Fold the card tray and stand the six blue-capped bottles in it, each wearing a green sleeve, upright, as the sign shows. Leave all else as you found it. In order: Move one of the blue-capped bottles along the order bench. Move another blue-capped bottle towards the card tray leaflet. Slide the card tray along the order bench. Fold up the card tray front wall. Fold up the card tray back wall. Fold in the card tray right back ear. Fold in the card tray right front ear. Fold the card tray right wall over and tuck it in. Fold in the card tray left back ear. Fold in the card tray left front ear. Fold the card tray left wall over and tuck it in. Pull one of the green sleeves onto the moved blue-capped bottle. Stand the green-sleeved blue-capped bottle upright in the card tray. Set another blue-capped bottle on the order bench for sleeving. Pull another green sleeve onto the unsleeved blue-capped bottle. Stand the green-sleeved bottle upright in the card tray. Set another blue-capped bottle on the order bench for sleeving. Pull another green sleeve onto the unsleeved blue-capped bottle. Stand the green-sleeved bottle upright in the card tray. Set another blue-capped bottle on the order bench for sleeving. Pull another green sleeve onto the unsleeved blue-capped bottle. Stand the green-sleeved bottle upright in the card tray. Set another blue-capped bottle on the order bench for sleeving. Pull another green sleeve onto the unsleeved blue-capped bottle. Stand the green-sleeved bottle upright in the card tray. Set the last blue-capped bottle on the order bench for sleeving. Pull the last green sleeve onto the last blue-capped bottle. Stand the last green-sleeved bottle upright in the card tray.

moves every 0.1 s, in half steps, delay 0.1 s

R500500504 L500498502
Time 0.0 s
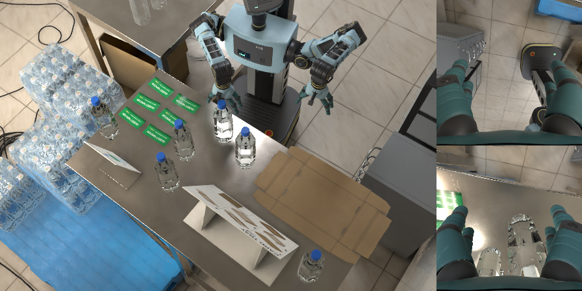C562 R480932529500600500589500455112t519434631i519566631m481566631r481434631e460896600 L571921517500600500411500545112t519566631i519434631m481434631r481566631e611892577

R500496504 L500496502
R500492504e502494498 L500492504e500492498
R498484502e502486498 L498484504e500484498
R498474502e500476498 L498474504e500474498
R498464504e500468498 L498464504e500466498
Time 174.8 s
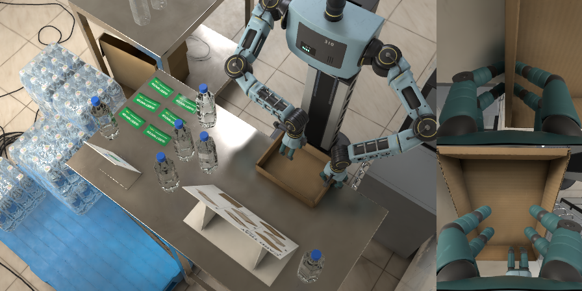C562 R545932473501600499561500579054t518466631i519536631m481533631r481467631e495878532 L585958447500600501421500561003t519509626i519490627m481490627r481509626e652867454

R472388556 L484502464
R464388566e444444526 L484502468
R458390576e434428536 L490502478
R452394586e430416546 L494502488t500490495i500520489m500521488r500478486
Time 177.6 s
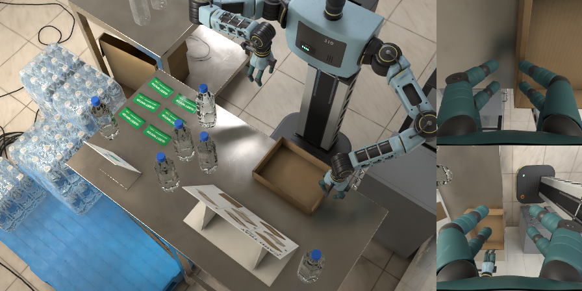C562 R517879524501600499561500579056t518464631i519536631m481535631r481464631e463843574 L582946433498600500421499561026t518520629i519477631m481478631r481523631e651863453

L504516500t500506503
hold
Lt501505502
Lt501506502r500499501
L504506502
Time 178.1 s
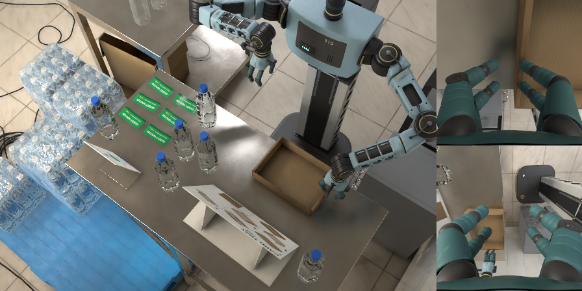C562 R517879524501600499561500579056t518464631i519536631m481535631r481464631e463843574 L582946432498600500421499561028t518521630i519477631m481478631r481523631e651864452

L504478500t500506503
L504452502500496496500
L500434504502484496500t500505502
L496426510502470498500t500498499
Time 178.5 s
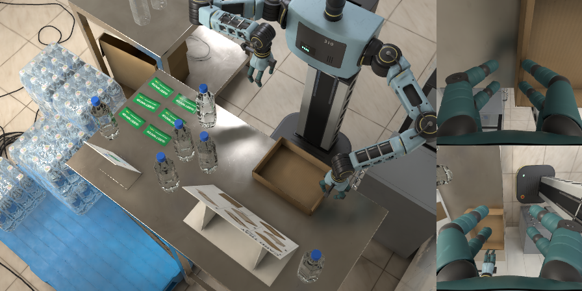C562 R516879523501600500561500579056t518464631i519536631m481535631r481464631e463843574 L582944432499600500421499561033t519526633i519477631m481478631r481523631e652863453

L494422518504458498500t500496498
L490418524506448500500m500499500
L484412532508440500500
L478408538508434500500
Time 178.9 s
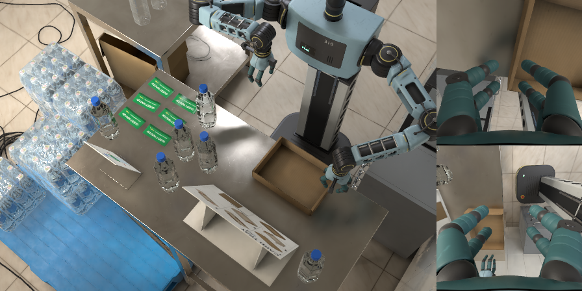C562 R517879523501600499561500579056t518464631i519536631m481535631r481464631e463843574 L581931434499600502409499541030t519524631i519477631m481477631r481523631e654859453

L474406546510428500500
L472402554510424500500
L470400560510422500500r500501500e490472494
L468402564510420500500e486470492
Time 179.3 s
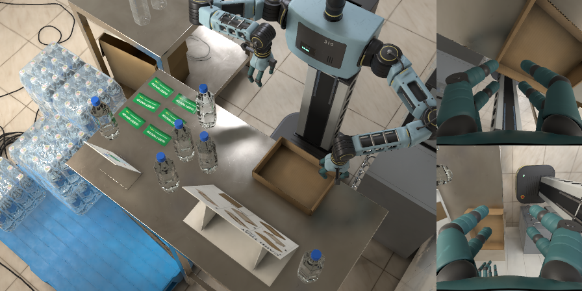C562 R517879523501600500561500579056t518464631i519536631m481535631r481464631e463843574 L578918440497600506401497509030t519523631i519477631m481477631r481523631e654857453

L464404566510420500500
L464408568510420500500
L464410566510424500500
L466416566510428500500
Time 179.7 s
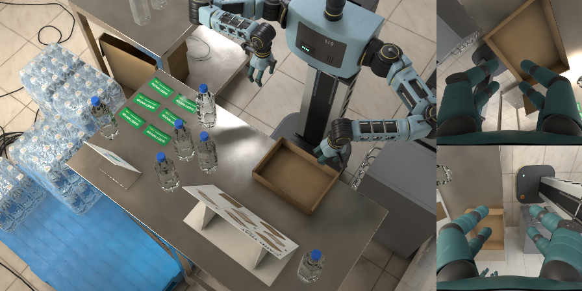C562 R517879523501600499561500579056t518464631i519536631m481535631r481464631e463843575 L572903450493599509406497467030t519523631i519477631m481477631r481523632e652852452

L468422562510432502500
L468430558510438502500
L472438552508444502500
L478450544506454500500
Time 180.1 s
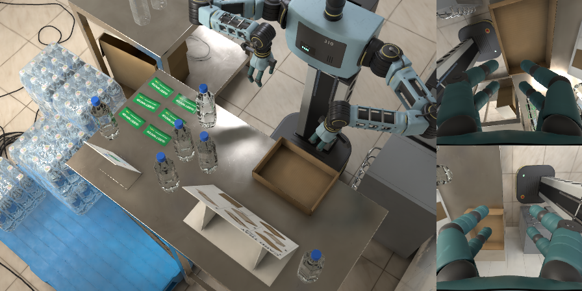C562 R517879523501600499561500579056t518464631i519536631m481535631r481464631e463843574 L567891459489599510424498435030t519523631i519477631m481477631r481523632e648849451

L486468530504470500500
hold
hold
hold
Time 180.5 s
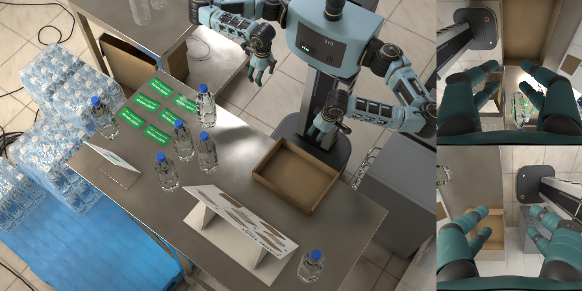C562 R517879523501600499561500579056t518464631i519536631m481535631r481464631e463843575 L564884464487599510439500421030t519523631i519477631m481477631r481523632e645846450

L500498504
hold
hold
R500498502 L502496502e502490502
R502488502e500492496 L502488502e500482502
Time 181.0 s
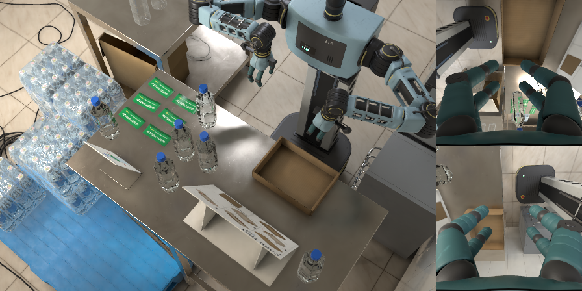C562 R517879523501600499561500579056t518464631i519536631m481535631r481464631e463843575 L563884465486598511439500421030t519523631i519477631m481477631r481523632e645846450

R502472502e500476496 L502474502e502470502
R502462502e500464498 L502462502e498462500
R502464502e500464498 L502464502e498462502
Le498476500
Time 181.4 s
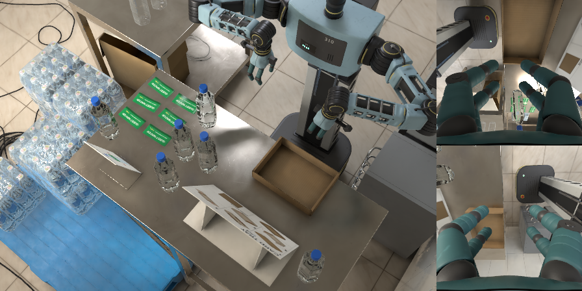C562 R517875523501600499561500579056t518464631i519536631m481535631r481464631e463840574 L564880465486598511439500421030t519523631i519477631m481477631r481523632e645842450

hold
L500496502
R500498502
hold
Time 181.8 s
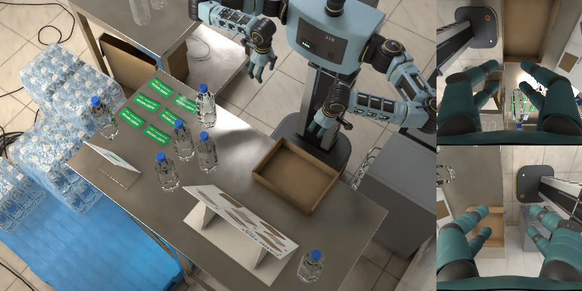C562 R517873523501600499561500579056t518464631i519536631m481535631r481464631e463837574 L564878465486598511439500421030t519523631i519477631m481477631r481523632e645839450

hold
hold
B500497500
B502490500
B503480499
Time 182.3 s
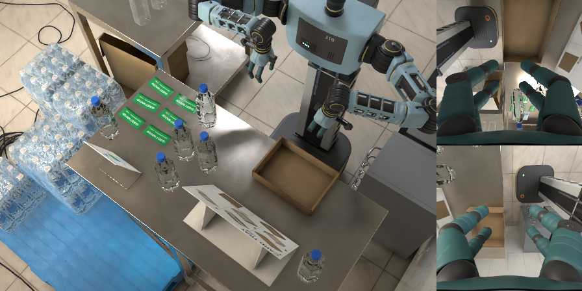C562 R516873523501600500561500579056t518464631i519536631m481535631r481464631e462837575 L563878465486598511439500421030t519523631i519477631m481477631r481523632e645839450

B505470499
B506462499
B507454499
B508447498
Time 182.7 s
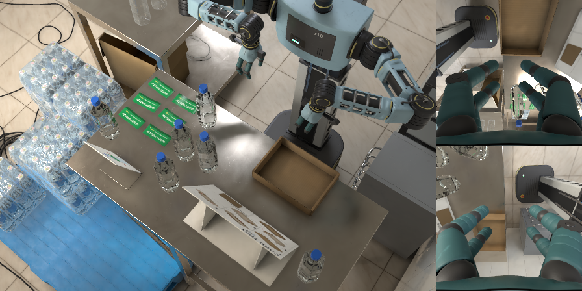C562 R504873530501600499561500579056t518464631i519536631m481535631r481464631e452838581 L551878471486598511439500421030t519523631i519477631m481477631r481523632e634839455

B509441498
B510437498
B511434498
B511432497
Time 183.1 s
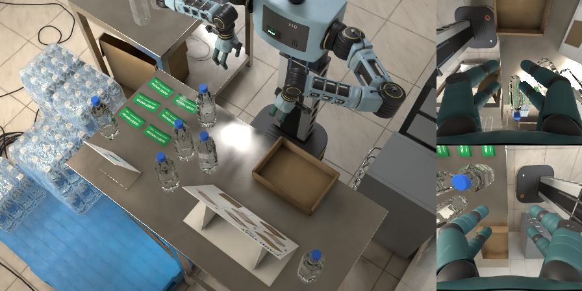C562 R482873542501600499562500579056t518464631i519536631m481535631r481464631e431837592 L528878483486598511438500421030t519523631i519477631m481477631r481523632e613839466

B511431497
B511432498
B510436498
B509440498
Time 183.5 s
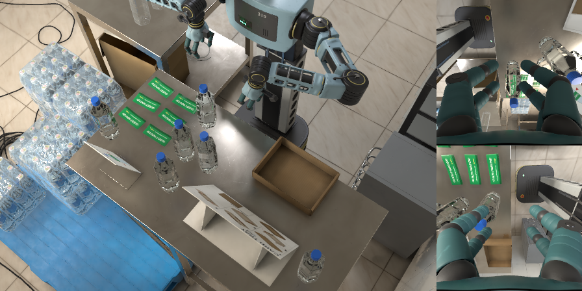C562 R453873558501600499562500578056t518464631i519536631m481535631r481464631e400837610 L499878499487599511438500422030t519523631i519477631m481477631r481523632e581839482

B509445498
B508451498
B506459498
B505468499
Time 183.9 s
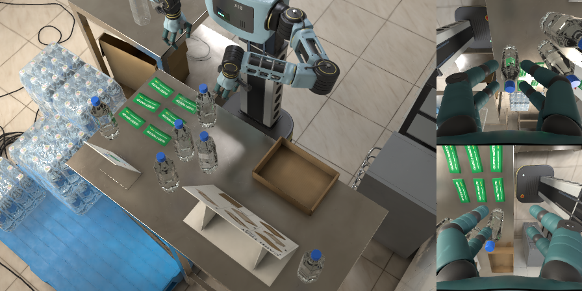C562 R434873569501600499563500578056t518464631i519536631m481535631r481464631e382837620 L479878509487599511437500422030t519523631i519477631m481477631r481523632e562839492

B504477500
B502486500
hold
hold
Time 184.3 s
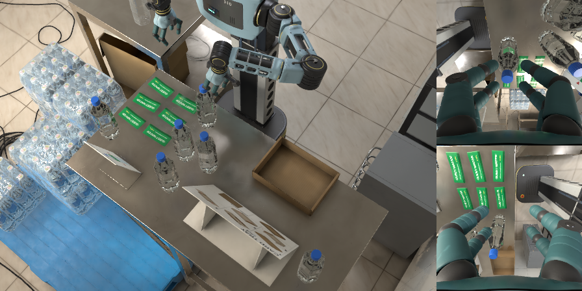C562 R428873572501600499563500578056t518464631i519536631m481535631r481464631e376837623 L474878512487599511437500422030t519523631i519477631m481477631r481523632e556840495

hold
hold
hold
hold
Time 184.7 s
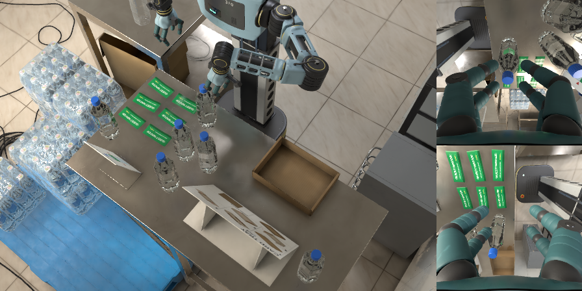C562 R429873571501600499563500578056t518464631i519536631m481535631r481464631e376837624 L475878512486598511437500422030t519523631i519477631m481477631r481523632e556839495

hold
hold
hold
R506526490 L490502518504498506500
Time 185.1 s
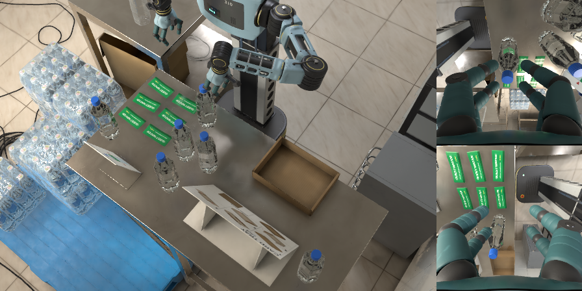C562 R429873571501600499563500578056t518464631i519536631m481535631r481464631e376837624 L474878512487598511437500422030t519523631i519477631m481477631r481523632e556839495

R510556476500498500500 L476506534510498512500
R514590462500496500500 L464510548514496518500
R516614452 L462510550514496518500
R520632446500496500500 L472508538512498514500
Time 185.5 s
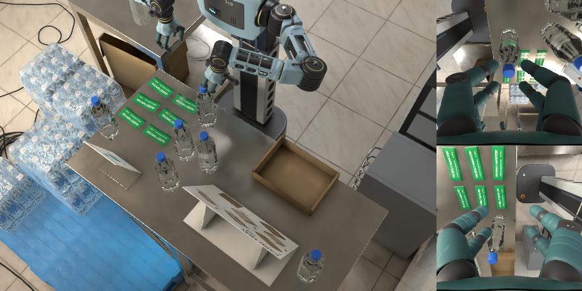C562 R430882568501600500562499578056t518464631i519536631m481535631r481464631e376840621 L471879516481597515438500421030t519523631i519477631m481477631r481523632e555840495

R522646442498494502500e514560444
R524654442498494502500
R522656444498494502500
R520652450498494500500
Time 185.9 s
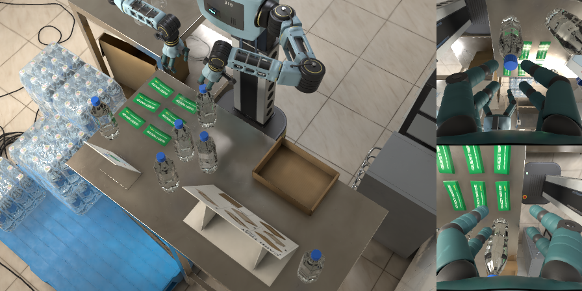C562 R433904558500600501560499580056t518464631i519536631m481536631r481464631e378850612 L468880520476595519439500421030t519523631i519477631m481477631r481523632e554842495

R516646458
R512632468496496500500
R508614478496496502500
R506578490
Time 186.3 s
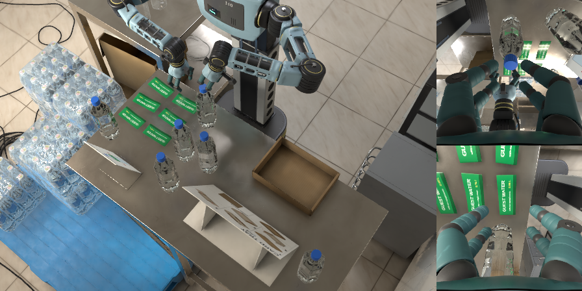C562 R436928551500600501558499581056t518464631i519536631m481536631r481464631e383862604 L468880520476595519439500421030t519523631i519477631m481477631r481523632e554842495

R504544496
hold
hold
hold
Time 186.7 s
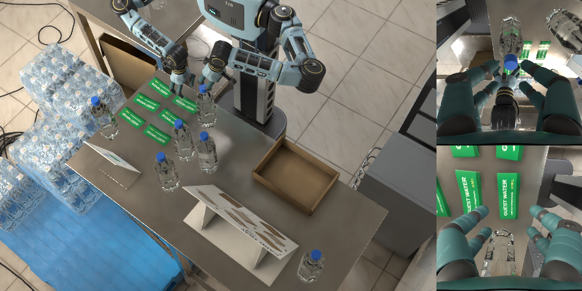C562 R436934550500600500557500582056t518464631i519536631m481536631r481464631e384865604 L468880520476595519439500421030t519523631i519477631m481477631r481523632e554842495

hold
hold
hold
R500498504
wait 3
R502530502 L502500504
R502562500
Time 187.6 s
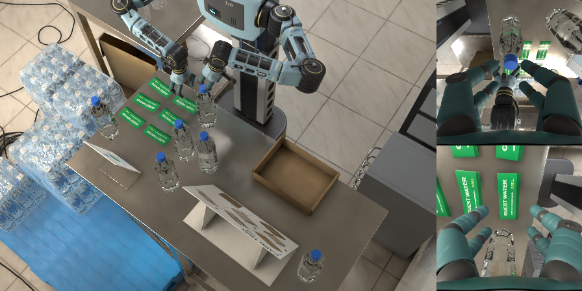C562 R436934550500600500557500582056t518464631i519536631m481536631r481464631e384865604 L468880520476595519439501421030t519523631i519477631m481477631r481523632e554842495

R504590498e518536492
R504600498e520538492
R504598500
R504590502
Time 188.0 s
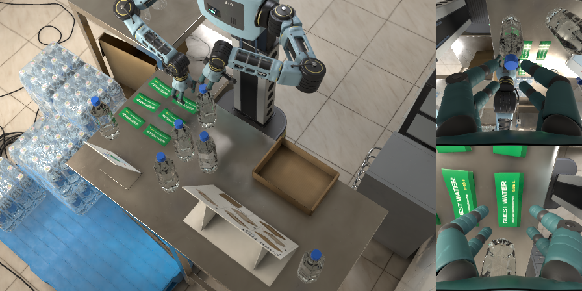C562 R436947550500600501557499582056t518464631i519536631m481536631r481464631e386869603 L468880520476595519439500421030t519523631i519477631m481477631r481523632e555842495

R502572504 L500498504
R502552504
R500536502
R500526502m500499500
